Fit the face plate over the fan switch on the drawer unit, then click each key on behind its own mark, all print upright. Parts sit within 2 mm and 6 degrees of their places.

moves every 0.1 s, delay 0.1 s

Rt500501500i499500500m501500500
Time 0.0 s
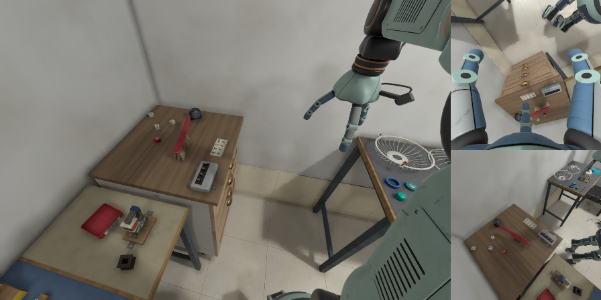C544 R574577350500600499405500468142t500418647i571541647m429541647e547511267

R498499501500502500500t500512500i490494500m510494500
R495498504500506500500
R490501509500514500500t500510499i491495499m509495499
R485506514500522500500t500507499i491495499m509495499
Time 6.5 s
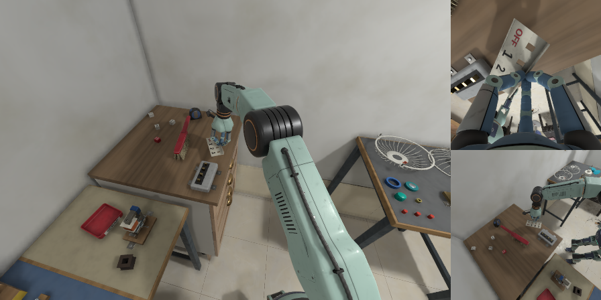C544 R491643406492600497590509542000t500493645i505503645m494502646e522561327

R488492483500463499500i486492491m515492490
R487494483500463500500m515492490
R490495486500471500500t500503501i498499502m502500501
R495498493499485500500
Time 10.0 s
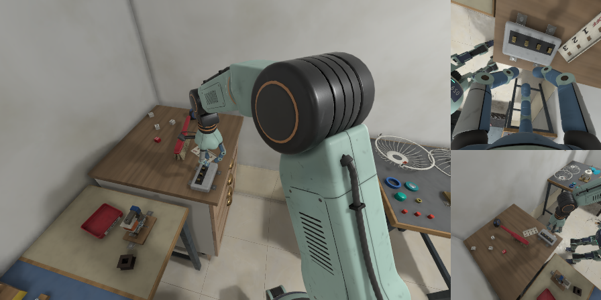C544 R484629367500600500546500589028t500478647i519511647m481511647e522529298

B504495506
B507492509
R501500501 B509489512
B511487515
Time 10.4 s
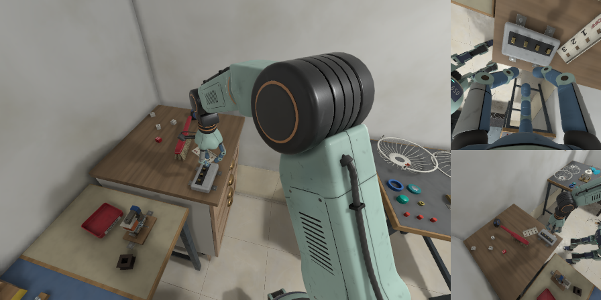C544 R484629367500600500546500589028t500478647i519511647m481511647e522529299

B513484518
B516482521
B518480523
B520477526
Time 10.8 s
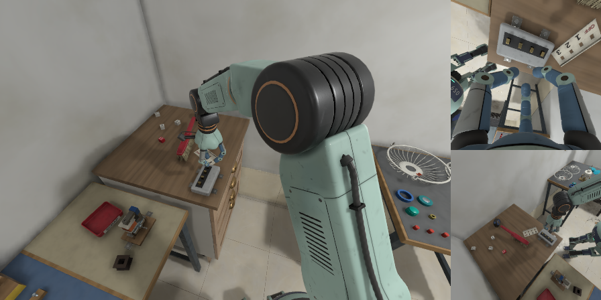C544 R484629367500600500546500589028t500478647i519511647m481511647e522529299

B521475529
B522474531
B524472533
B527470535
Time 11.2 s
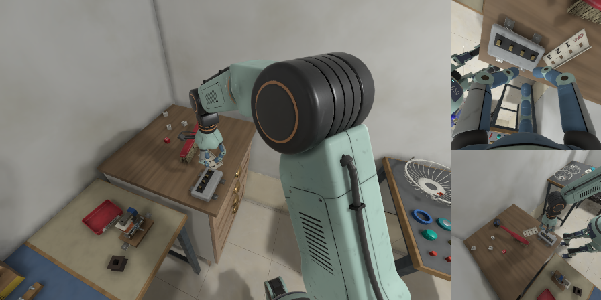C544 R484629367500600500546500589028t500478647i519511647m481511647e522529300

B529469537
B529468538
B530466540
B531464542
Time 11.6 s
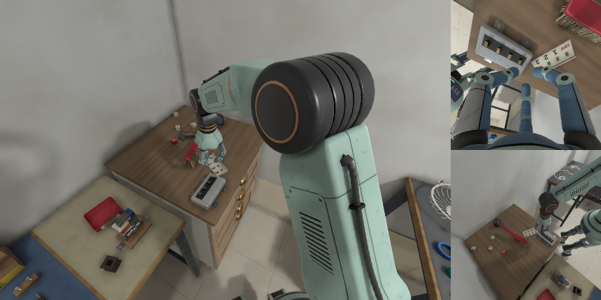C544 R484629367500600500546500589028t500478647i519511647m481511647e523529300

B532464542
B533463543
B534463544
B534462545
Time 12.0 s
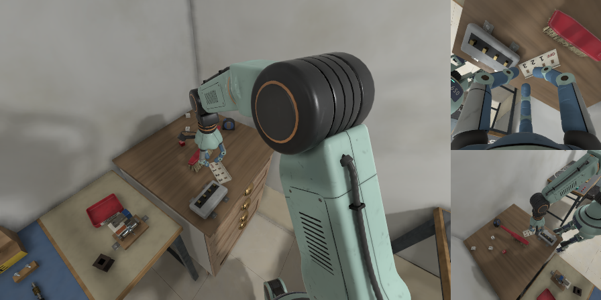C544 R484629367500600500546500589028t500478647i519511647m481511647e523529300

B535461546
B535461546
B534462545
B534462545
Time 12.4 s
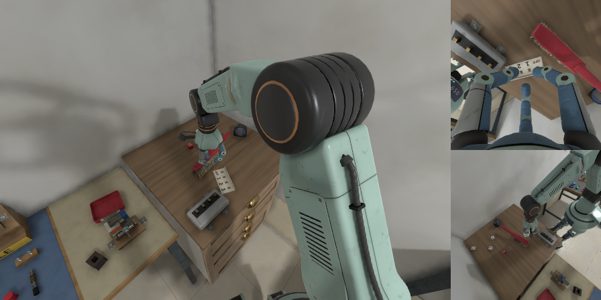C544 R484629367500600500546500589028t500478647i519511647m481511647e522529300

B534462545
B534463544
B533464543
B532465542
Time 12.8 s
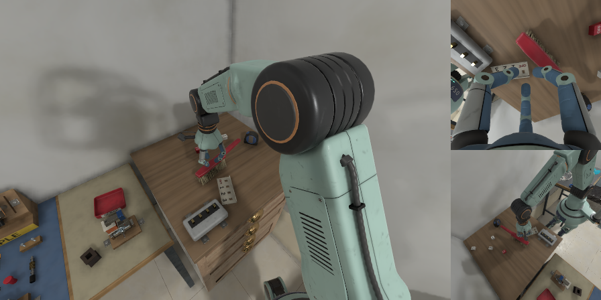C544 R484629367500600500546500589028t500478647i519511647m481511647e522529300

B530466541
B529467539
B528468538
B527469536
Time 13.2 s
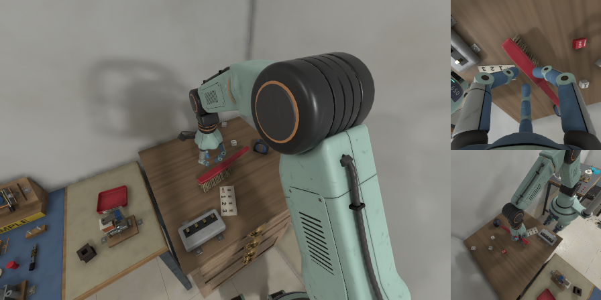C544 R484629367500600500546500589028t500478647i519511647m481511647e522529300

B525471533
B524473532
B522475529
B520477527
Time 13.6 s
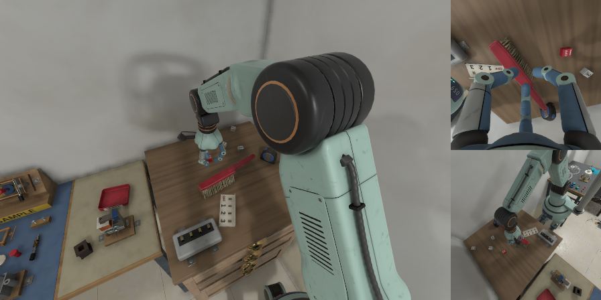C544 R484629367500600500546500589028t500478647i519511647m481511647e522529299

B518479524
B516481522
B513484518
B511487516
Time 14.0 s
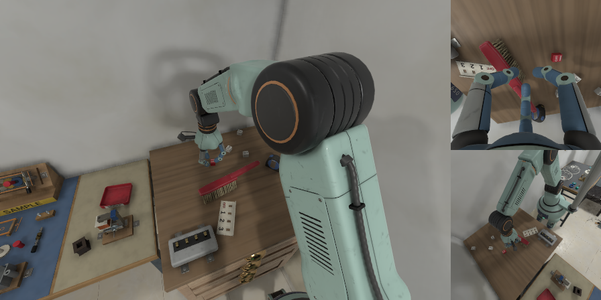C544 R484629367500600500546500589028t500478647i519511647m481511647e522529298

B510489513
B508491510
B505494507
hold
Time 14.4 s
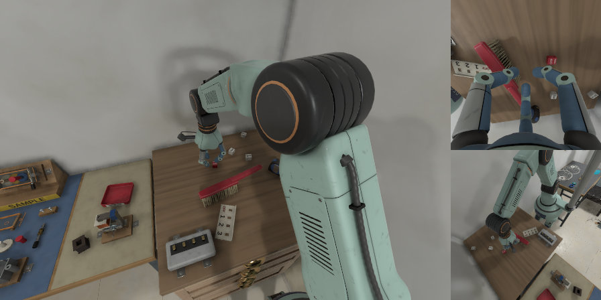C544 R484629367500600500546500589028t500478647i519511647m481511647e522529298

hold
hold
hold
hold
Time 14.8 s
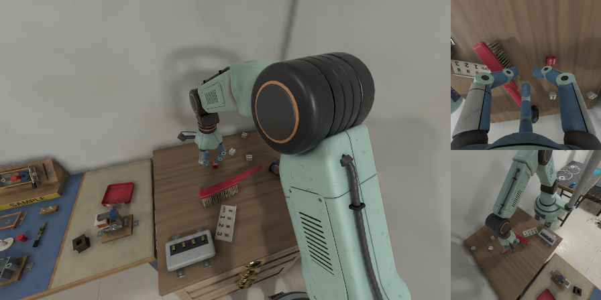C544 R484629367500600500546500589028t500478647i519511647m481511647e522529298

R502496497500503500500t500503499i497498499m502499499
R504493491500506500500t500507497i492495496m508496496
R509495482499513501500t500503499i496498499m503498499
R514500474498520501500t500506498i493496497m507496497
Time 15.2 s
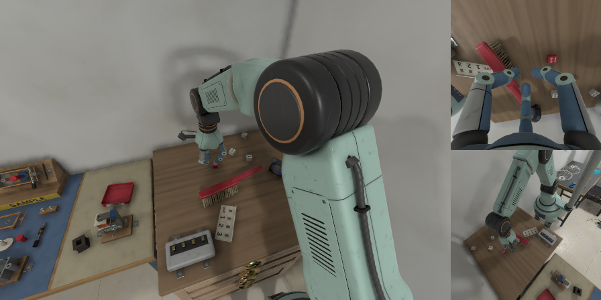C544 R485627364500600500551500586018t500482645i514508645m485509644e524526294

R519506468498525501500t500497502i503502502m496502502
R521510463498529501500i504503502m497502502
R522513461499530502500i505503502
R522515460499530502500
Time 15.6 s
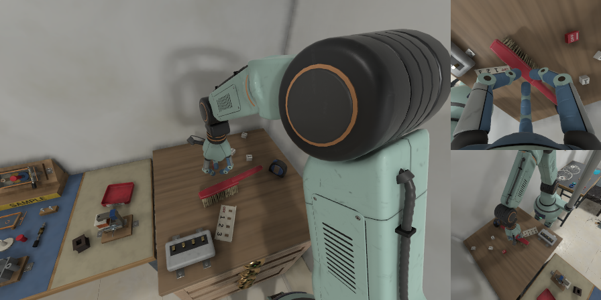C544 R493630350497600498580503559022t500481647i516509646m484509646e530519285

R521517461498530502500
R520518462498529502500
R521521462499529502500
R521523464499528502500
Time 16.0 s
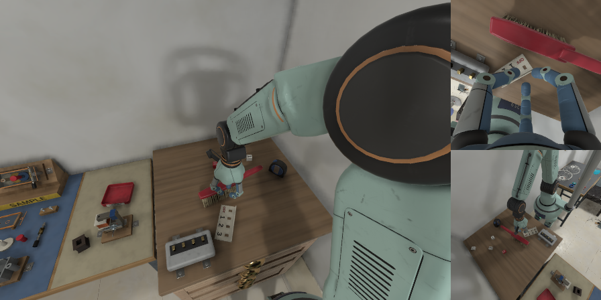C544 R502638333493600499598507518024t500480647i517510646m483510646e536515275

R517523470499523501500
R512521478500518500500
R506515487500510500500
R503510494500504500500
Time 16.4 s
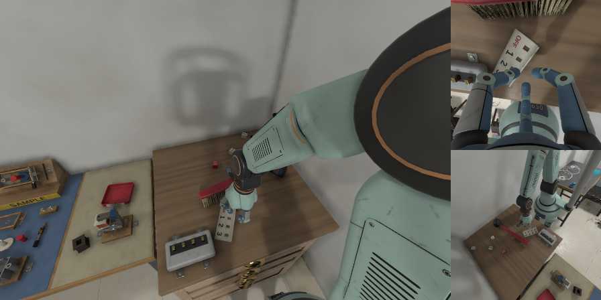C544 R509647321492600501599508487024t500480647i517510646m483510646e537514274

hold
hold
hold
hold
hold
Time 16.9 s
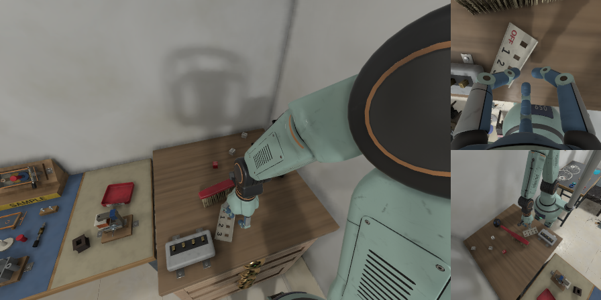C544 R509649320492600502599508485024t500480647i517510646m483510646e536514275

R496504498
R493509496500501501500
R495515497
R498519499t500506499i496498500m503498500
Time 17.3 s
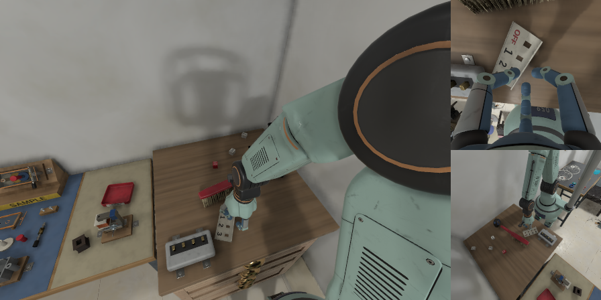C544 R507652319491600502598509484024t500480647i517510646m483510646e534515278

R499516500t500506499
R500509500t500505500i496498500m503498500
R500504499t500504500i496497500m504498500
Rt500504500i496497500m504498500
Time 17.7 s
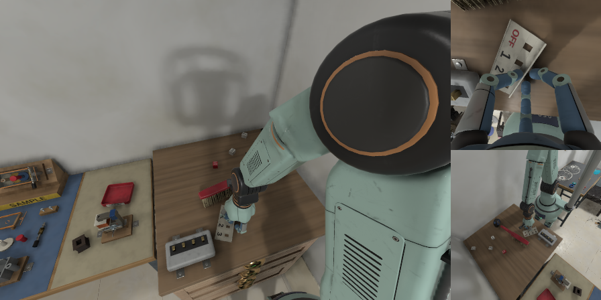C544 R507657319491600501598509484013t500487646i513508647m487508646e532517282

Rt500504500i496497500m504498500
R500500501t500504500i496497500m504498500
Rt500499500i497498500m504497500
Ri500500499m505497500
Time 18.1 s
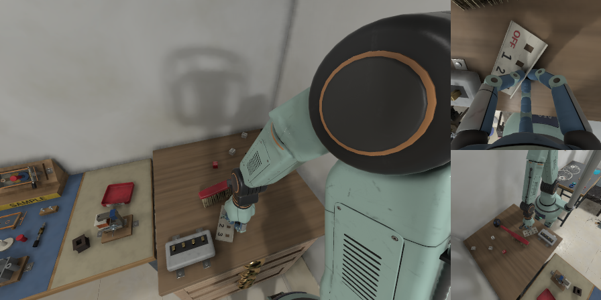C544 R507657319491600502598509484007t500489647i510506648m490506647e532517282

Ri500500499m505496500
Rt500501500i498499499m502498499
Rt500506497i492495496m507496495
Rt500511495i486492492m512493491
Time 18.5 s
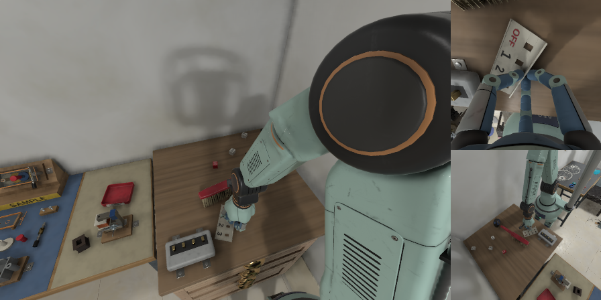C544 R507657319491600502598509484004t500488647i508505646m493504647e532517282

R500499500t500514493i484491490m516491489
R501494498500498500500
R501487496500495500500t500512494m514491490
R500480493500487500500
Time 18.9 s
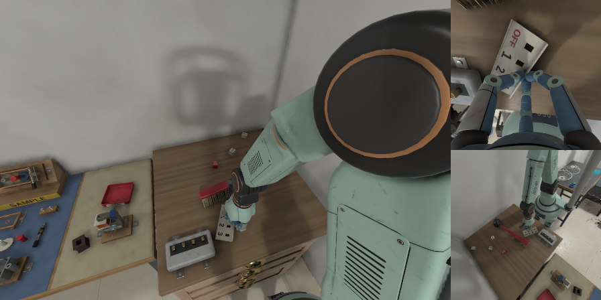C544 R507654318491600501599509488000t500490646i506504645m494504646e534516279

R498477490500478500500
R495478489499470500500
R493480489499464500500
R491483490500462500500
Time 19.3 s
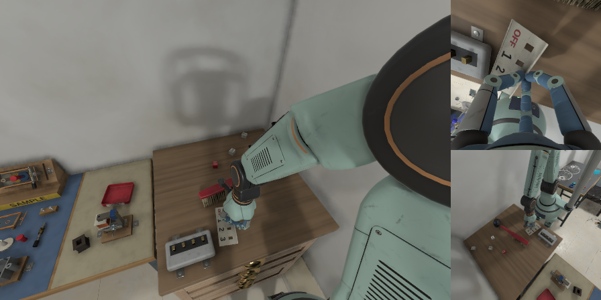C544 R505645314491600497595509530000t500490646i506504645m494504646e538513270

R489485491500462500500
R487487491500462500500
R487489492500462500500
R486491492499462500500
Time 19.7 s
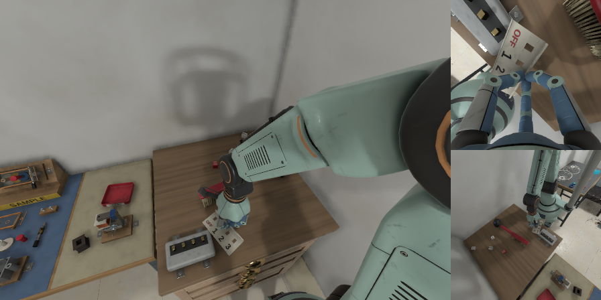C544 R500639310494600493563509577000t500490646i506504645m494504646e538512266

R484491492499462500500
R483492492500462500500
R481493492500462500500
R478495492499463500500
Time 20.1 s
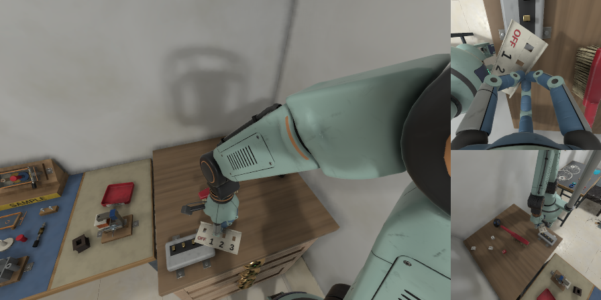C544 R493635306499600491511509599000t500490646i506504645m494504646e537512267

R472496492499465501500
R461501493500473501500
R453508494500482500500
R459516498
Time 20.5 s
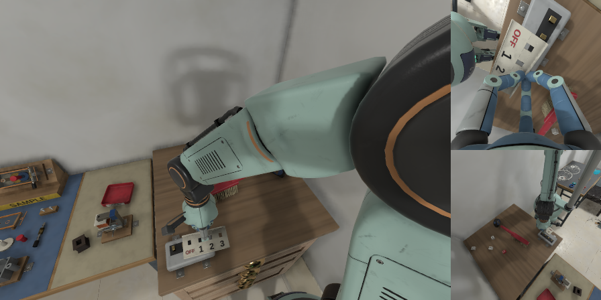C544 R477636303504600491470510595000t500490646i506504645m494504646e528515271

R470521503500498501500
R484518504
R494511503
hold
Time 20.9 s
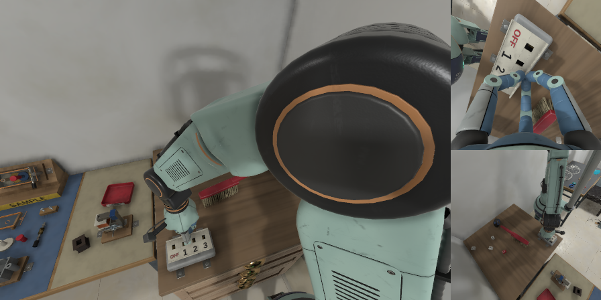C544 R469643304503600491468510594000t500490646i506504645m494504646e519519276

R500501501
hold
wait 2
R500503500499500500500
R499505501498501500500
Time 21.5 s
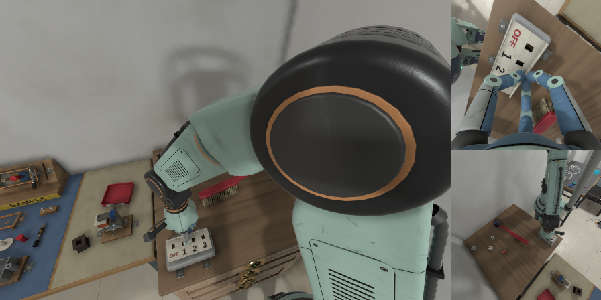C544 R469644304503600491468510594000t500490646i506504645m494504646e518519277

R499506501
R499507500
R500508500
R500508500
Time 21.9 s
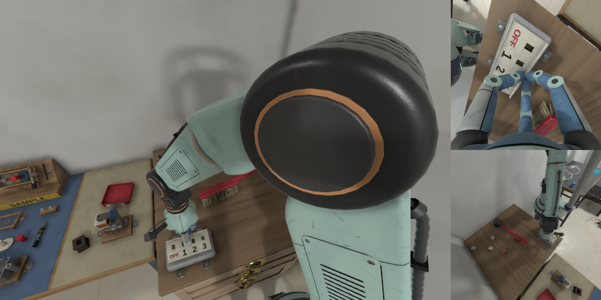C544 R468646304503599489469511594000t500490646i506504645m494504646e516521279

R500507500
R500506500
R500504500
R500503500
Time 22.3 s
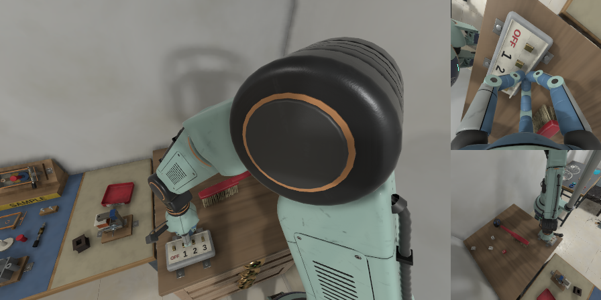C544 R469649304503599489469511594000t500490646i506504645m494504646e515521280

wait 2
Rt500509495i489493493m511493492
Rt500503499i496498498m504498498
Rt500499500i501501500m499501500
Rt500497500i503502500m497501500
Rt500495500i504502500m496502500
Rt500493500i507503500m492504500
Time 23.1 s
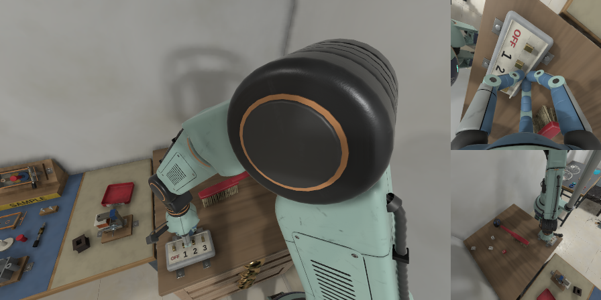C544 R468650304503599489469511594005t500488646i508506646m492506646e515522280

Rt500492500
Rt500493501i504502501
Rt500500501i502501501m498501501
R500497500m498500501
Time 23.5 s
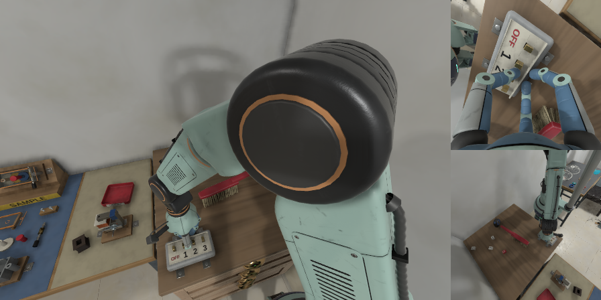C544 R469650304503599489469511594020t500479646i514509646m486509646e515522280

R500493500t500503500
R500489500i501500500
R501485501t500495500i506503500m495503500
R505479508t500490500i510505500m491505500
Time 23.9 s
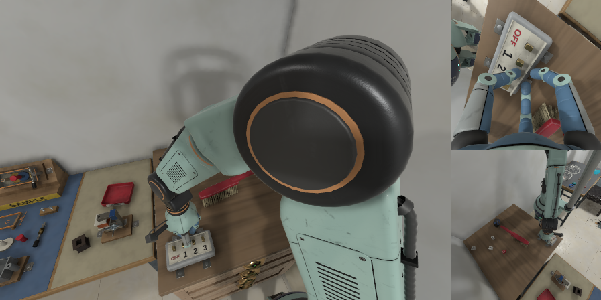C544 R469646305503599489469511594020t500482647i515509646m484509647e517520278

R511475517501501499500
R519475530502503499500
R526477541502504500500
R530482547502504500500
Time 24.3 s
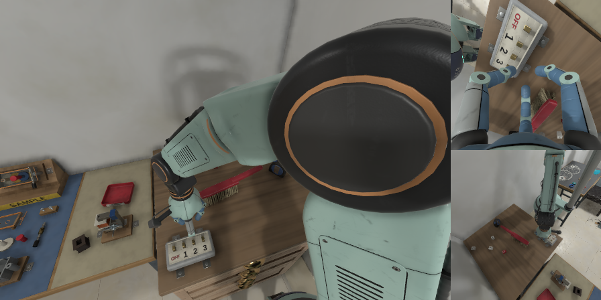C544 R475636314503600491472510595039t500472647i524514647m476514647e525517277

R531487549503504499500
R531490550503504498500
R531493550503504499500
R531495550503504499500
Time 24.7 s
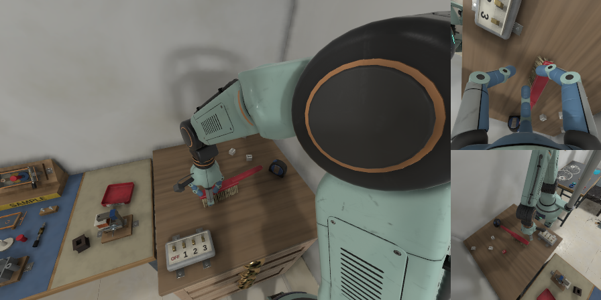C544 R488630336503600494478507597040t500472647i524514647m476514647e528518282

R532497550503504499500
R532499550503504499500
R531501550503504499500
R531504549503504498500
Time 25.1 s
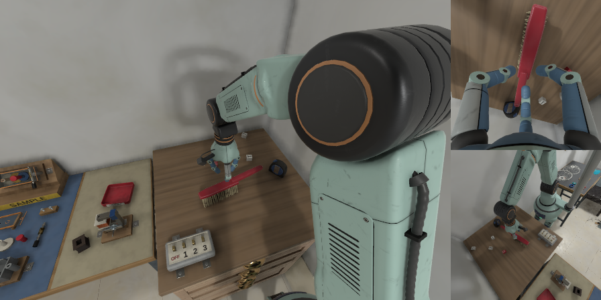C544 R502629357503600497484504599040t500472647i524514647m476514647e530523292

R531506549504504498500
R530509549504504499500
R530512549503504499500
R530519548503504499500
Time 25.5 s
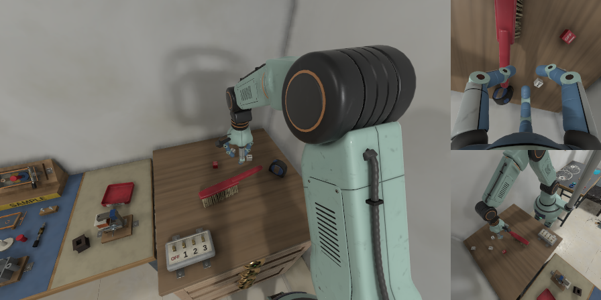C544 R515632379504600500490500599040t500472647i524514647m476514647e533531305

R527525543503504499500
R520528532
R512528521502501499500
R505521510
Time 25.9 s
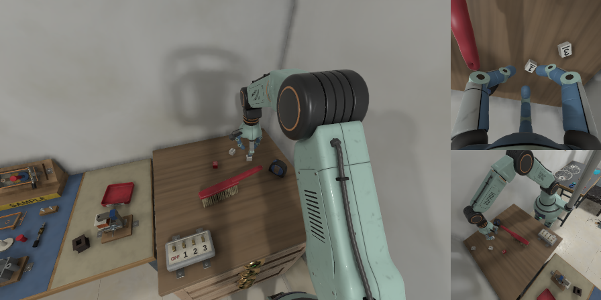C544 R526642395505600502494498600040t500472647i524514647m476514647e535542317

R501514504501501500500
R500506501
R500502500
hold
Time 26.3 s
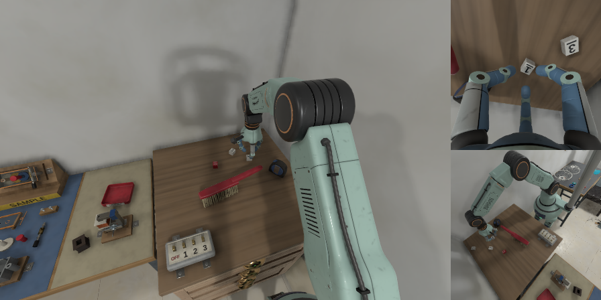C544 R527647397505600503495497600040t500472647i524514647m476514647e535544318

hold
hold
R500508500501499500500
R499516501
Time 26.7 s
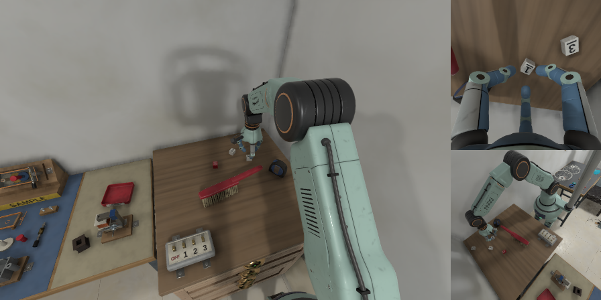C544 R527648397505600504495496600040t500472647i524514647m476514647e535544319

R499518500500499500500
R500516500t500507500i495497500m506497500
R500513500t500513500i490494500m511494500
R500508501t500512500i490494500m511494500
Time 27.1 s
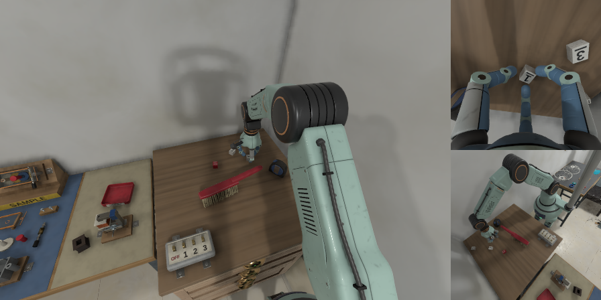C544 R526655397505600504494496600029t500479647i520512647m480511647e534547321

R500504500t500501499i498499499m503499499
Rt500501497i494498496m507497495
Rt500506495i488494493m513494492
Rt500509495i484492492m516492491
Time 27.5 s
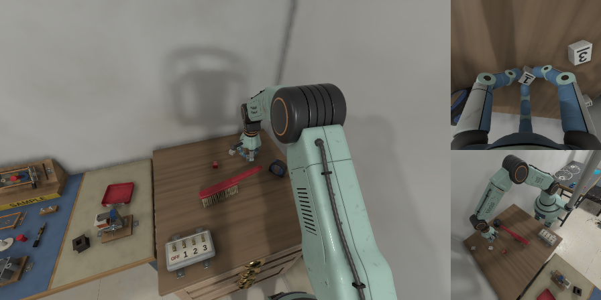C544 R526656397505600504494496600022t500484644i519509646m482508646e534547321

Ri485494493
Rm515494493
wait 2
R500494499t500506497
R499486497500499500500
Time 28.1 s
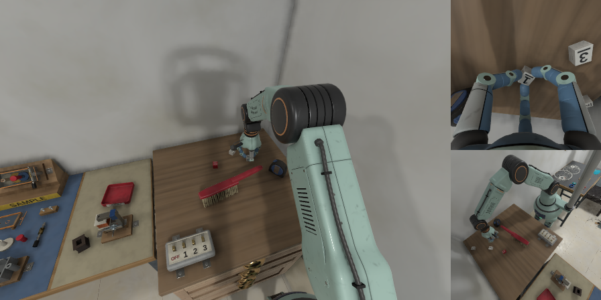C544 R526656397505600504494496600021t500485644i519508645m482508645e534547321

R494476491500495500500
R489469483500491500500i485495493m516495493
R483467472500485500500
R479470463500481500500
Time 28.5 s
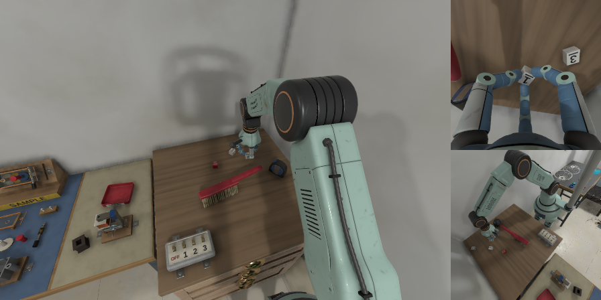C544 R523645391505600505484496599021t500485644i519508645m482508645e533537312

R475475458500478500500
R474480457500477501500
R473485456500476501500
R473488455500476501500
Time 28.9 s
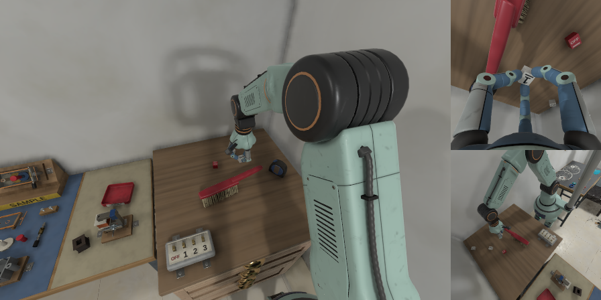C544 R512635373502600507453494588021t500485644i519508645m482508645e532525296

R473490454499476500500
R472492454499476500500
R472494454499475501500
R472496454499475501500
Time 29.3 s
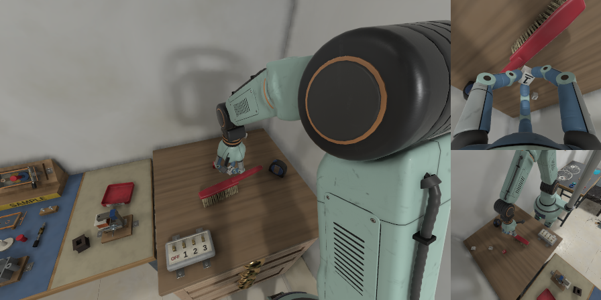C544 R500631353499600508424494565021t500485644i519508645m482508645e532518282

R472497453499475501500
R472499454500476501500
R471501454499476501500
R471503453499475501500
